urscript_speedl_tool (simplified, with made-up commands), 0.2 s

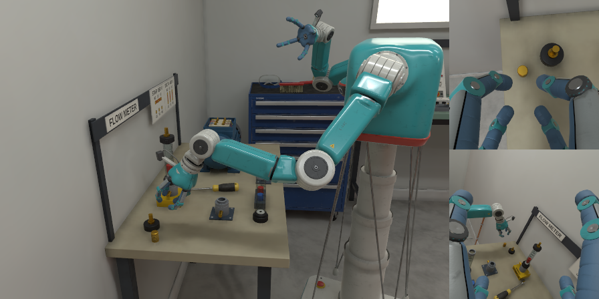R 256 62 1316, -68 7 -73, -67 34 66, 126, tips 0 -73 123, 72 0 123, 0 72 123, -72 0 123. L -175 481 880, -54 83 10, -43 -38 82, 39, tips 0 26 123, 26 0 123, 0 -26 123, -26 0 123. Base. Camera 628, -1 35 94, 100 2 0

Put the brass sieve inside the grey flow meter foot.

right: speedl(in_tool([0.000, 0.000, 0.000, 0.00, 0.00, 0.00]), a=5)
right: rq_move(0)
right: set_thumb([0.000, 0.000, 0.000])
right: set_index([0.000, 0.000, 0.000])
right: set_middle([0.000, 0.000, 0.000])
right: set_ring([0.000, 0.000, 0.000])
left: speedl(in_tool([-0.026, -0.046, 0.185, 0.28, -0.12, -0.23]), a=5)
left: rq_move(176)
left: set_thumb([0.000, 0.000, 0.000])
left: set_index([0.000, 0.000, 0.000])
left: set_middle([0.000, 0.000, 0.000])
left: set_ring([0.000, 0.000, 0.000])
set_base([0.000, 0.000, 0.00])
